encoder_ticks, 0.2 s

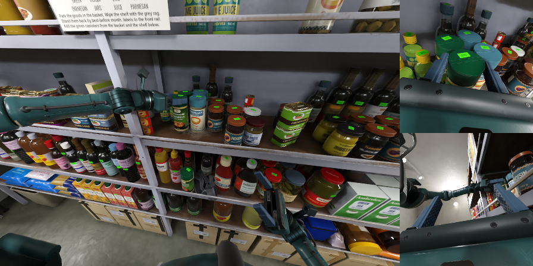R joints -1 25 -23 94 -12 75 -120, 364 -115 1083, 13 65 75, 98 -18 -1, 100. L joints 112 60 -115 104 49 -7 -129, 616 193 1244, 80 -57 -21, -58 -82 1, 66. Torso joints 494. Base. Head 10 35. Camera 117 16 1439, 81 14 -57, 17 -98 0
2033,2338,1788,3112,1909,2899,686,100,3323,2733,740,3228,2609,1972,585,66,494,0,0,2048,2162,2447

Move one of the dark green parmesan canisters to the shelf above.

2033,2338,1788,3112,1909,2900,686,100,3421,2714,657,3224,2666,1990,578,57,494,0,0,2048,2162,2447
